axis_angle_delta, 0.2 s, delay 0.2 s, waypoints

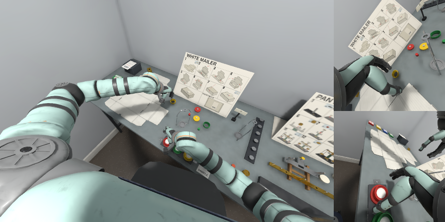R 313 98 59, -11 16 -98, 82 57 0, 81, tips 13 -10 103, 18 90 104, 4 90 105. L 506 157 157, 0 0 -100, -89 45 0, 53, tips 13 -6 104, 17 -72 105, 3 -72 105. Base. Head 17 52. Camera 93 24 656, 55 18 -82, 29 -96 -2

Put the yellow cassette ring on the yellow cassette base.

right position: 0.9 -1.2 3.8; rotation: -0.22 -0.04 -0.98 4.8; gripper: 5.3; thumb: -0.1 1.9 0.1; index: 0.0 -2.0 0.1; middle: 0.0 -1.5 0.0
left position: 0.0 0.0 0.0; rotation: 1.00 0.00 0.01 0.1; gripper: 5.3; thumb: 0.0 0.0 0.0; index: 0.0 0.0 0.0; middle: 0.0 0.0 0.0
base: 0.0 0.1 0.0
